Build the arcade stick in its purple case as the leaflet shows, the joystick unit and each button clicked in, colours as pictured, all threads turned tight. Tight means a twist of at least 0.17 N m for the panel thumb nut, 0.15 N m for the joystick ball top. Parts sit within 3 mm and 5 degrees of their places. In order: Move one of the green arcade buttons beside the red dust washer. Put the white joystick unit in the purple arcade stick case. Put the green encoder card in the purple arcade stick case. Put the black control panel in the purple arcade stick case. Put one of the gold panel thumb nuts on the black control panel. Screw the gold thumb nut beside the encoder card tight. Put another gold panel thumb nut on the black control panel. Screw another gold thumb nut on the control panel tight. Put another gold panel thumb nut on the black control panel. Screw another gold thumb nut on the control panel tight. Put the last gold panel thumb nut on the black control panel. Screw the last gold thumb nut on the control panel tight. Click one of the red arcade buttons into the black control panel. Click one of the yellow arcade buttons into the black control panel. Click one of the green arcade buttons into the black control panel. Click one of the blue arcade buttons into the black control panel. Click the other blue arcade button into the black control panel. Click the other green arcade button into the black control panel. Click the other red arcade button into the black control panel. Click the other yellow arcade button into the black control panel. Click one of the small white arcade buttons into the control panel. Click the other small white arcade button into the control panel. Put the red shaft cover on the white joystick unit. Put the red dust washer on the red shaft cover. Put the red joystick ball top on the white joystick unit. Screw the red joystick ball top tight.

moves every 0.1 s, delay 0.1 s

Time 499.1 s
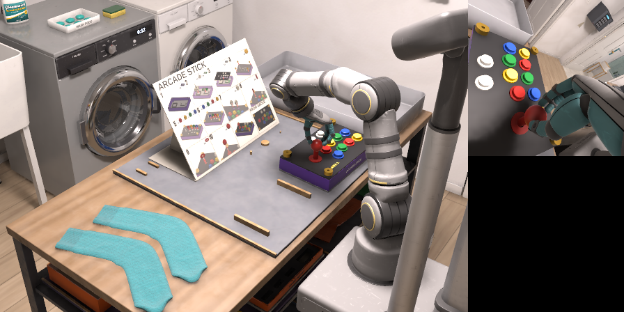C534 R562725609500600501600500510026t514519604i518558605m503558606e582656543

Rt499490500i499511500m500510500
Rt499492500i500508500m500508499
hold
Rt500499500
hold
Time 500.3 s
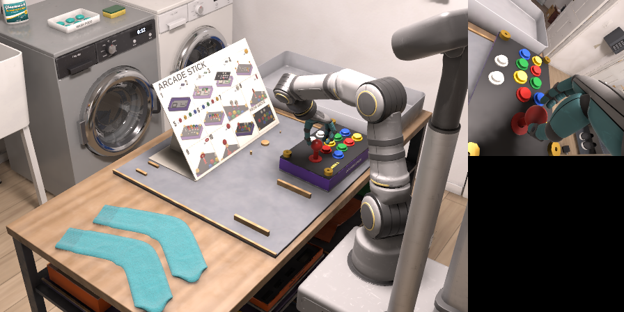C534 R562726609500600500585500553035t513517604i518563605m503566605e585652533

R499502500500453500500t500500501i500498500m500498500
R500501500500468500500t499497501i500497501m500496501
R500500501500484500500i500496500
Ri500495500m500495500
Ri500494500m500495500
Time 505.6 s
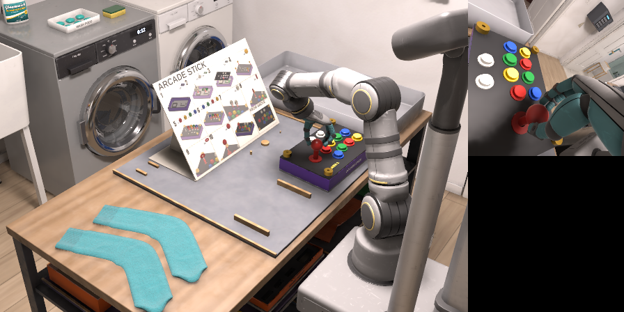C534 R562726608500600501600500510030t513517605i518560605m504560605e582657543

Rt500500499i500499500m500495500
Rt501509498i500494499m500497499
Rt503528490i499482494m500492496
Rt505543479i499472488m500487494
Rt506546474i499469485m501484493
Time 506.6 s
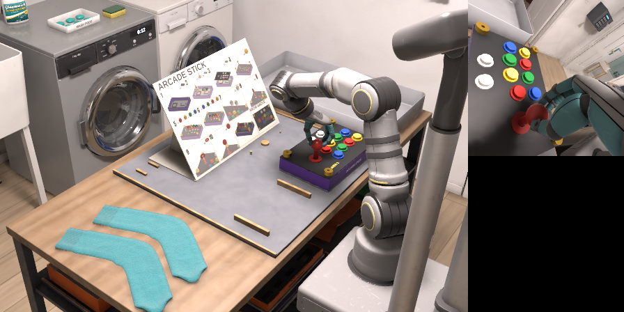C534 R563726608500600501600500510023t511522604i518557605m503557605e582657544

hold
R500515501
R500515501498500500500
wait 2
R500506501
R500498501
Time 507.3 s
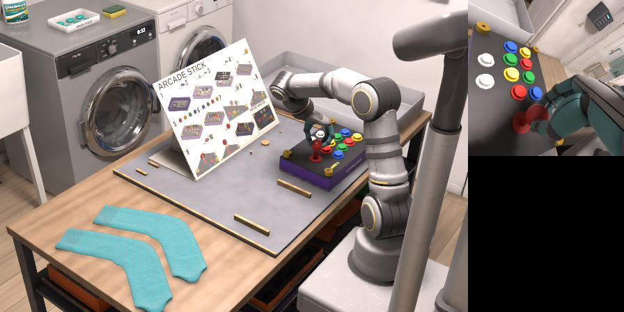C534 R562726608500600501600500510023t511521604i518556605m503556605e582657544

R500496501
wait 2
R500498500
hold
Rt505536483i499476490m501487494
Rt501513497i500492498m500495499
Rt500499500i501500500m500501500
Rt500499500i501501500
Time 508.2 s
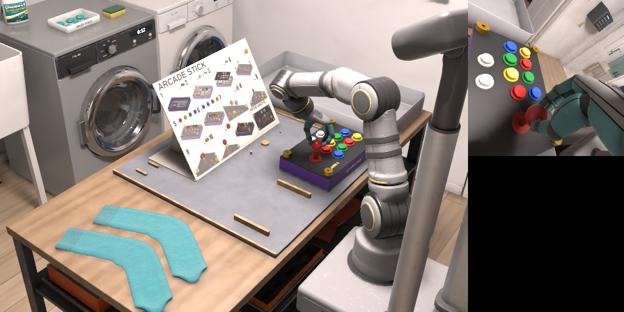C534 R562726609500600500600500510023t511521604i517557605m503556606e582657543

Rt500499500i500502500m500503500
Rt500498500i500502500m500503500
Rt501494500i500505500m500506500
Rt501490500i500511500m500510500
Rt501492500i500508500m500508500
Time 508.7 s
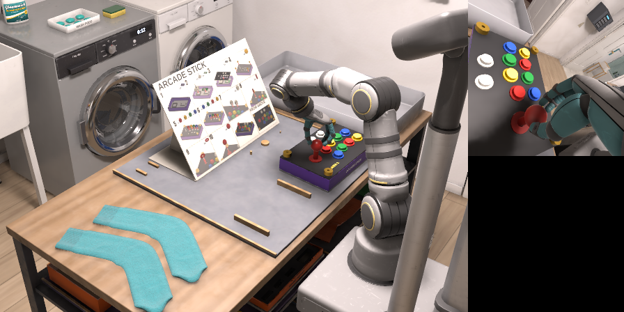C534 R562725608500600500600500510032t511516604i518561605m503561606e582656543

Rt501496500
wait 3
Rm501500499
hold
hold
R500491501
R500481500500499500500t500497500i500503500m500503500
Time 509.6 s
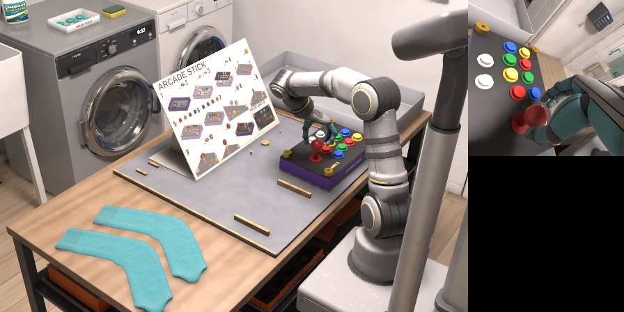C534 R562725608500600500600500510044t512511604i518568605m504568605e582656543

R500463500500490500500t500492500i500508500m500508500
R500450499500479500500t500488500i500513500m500513500
R502439495500469500500i500510500
R504438489500464500500m500506500
R508445476500462500500
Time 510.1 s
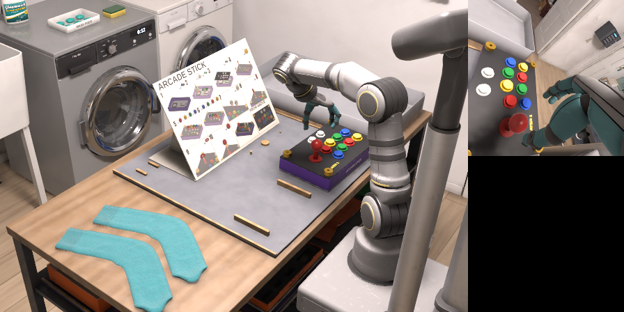C534 R563704607500600500591500540068t512499604i518580606m504580605e586652530

R511458464500462500500
R513476460500468500500t500499500
R512491465500475500500
R507500479499486500500
hold
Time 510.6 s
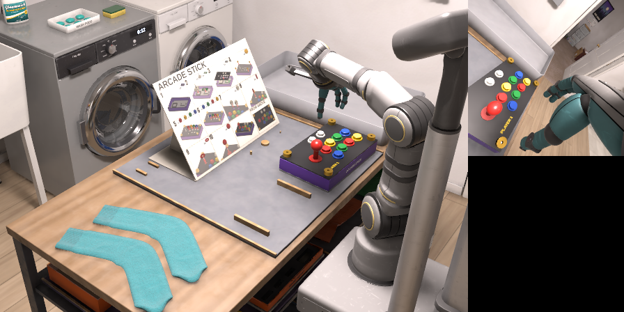C534 R568693593500600501566500575070t512498604i518580605m504580605e594651503

hold
hold
hold
hold
hold
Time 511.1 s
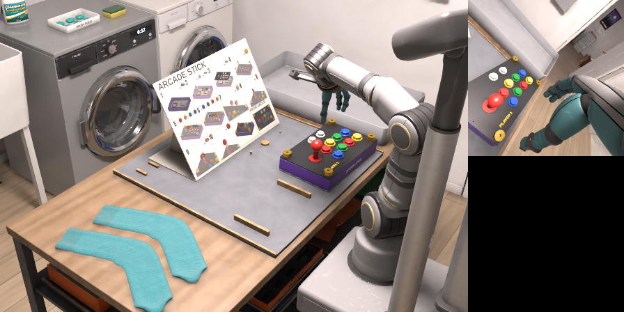C534 R568693592500600500564500577070t512498604i518580605m504580605e594652503

hold
hold
hold
hold
hold
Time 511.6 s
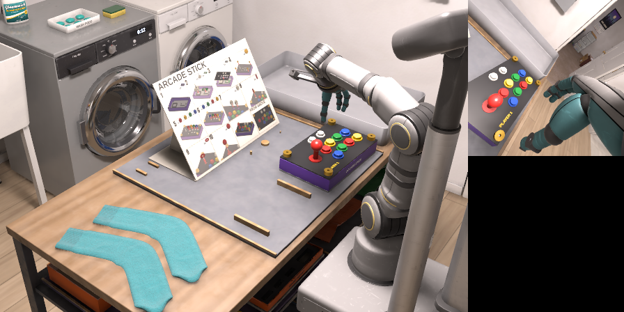C534 R568693592500600500564500577070t512498604i518580605m504580605e594652503

done
